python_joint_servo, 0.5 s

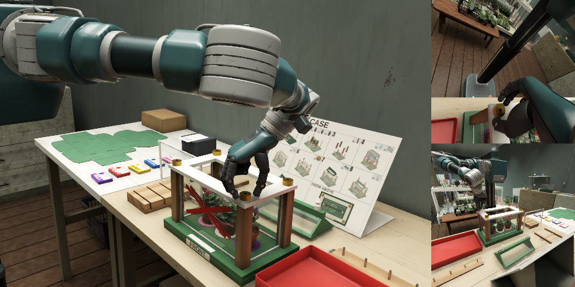R joints 87 67 -105 95 -61 93 56, 396 -306 218, 1 0 -100, -84 54 -1, 31, tips 15 23 124, 24 70 125, 6 69 125, -10 40 66, -21 39 59. Torso joints 862. Base. Camera -129 -849 565, 60 74 -30, 78 -63 1
arm.servo_j([1.527, 1.176, -1.830, 1.657, -1.072, 1.615, 0.985])
arm.gripper.move(0.031)
arm.move_thumb(0.015, 0.023, 0.124)
arm.move_index(0.024, 0.070, 0.125)
arm.move_middle(0.006, 0.069, 0.125)
arm.move_ring(-0.010, 0.040, 0.066)
arm.move_little(-0.021, 0.039, 0.059)
torso.move(0.862)
base.move(0.000, 0.000, 0.000)

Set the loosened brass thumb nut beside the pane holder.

arm.servo_j([1.468, 1.417, -1.781, 1.786, -0.983, 1.176, 1.577])
arm.gripper.move(0.024)
arm.move_thumb(0.015, 0.029, 0.124)
arm.move_index(0.023, 0.066, 0.125)
arm.move_middle(0.006, 0.063, 0.125)
arm.move_ring(-0.010, 0.040, 0.065)
arm.move_little(-0.021, 0.038, 0.058)
